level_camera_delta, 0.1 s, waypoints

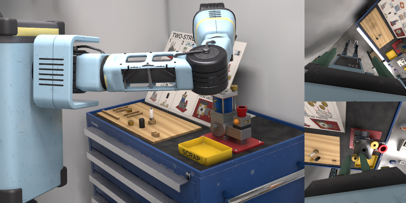R 162 383 1397, 0 100 0, 81 0 -59, 26. L -305 80 1588, 0 100 0, 93 0 -38, 110. Base. Camera 558, -2 29 96, 100 6 0

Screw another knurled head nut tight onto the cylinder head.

R500500500500496500500 L500500500500500500500 B500499500
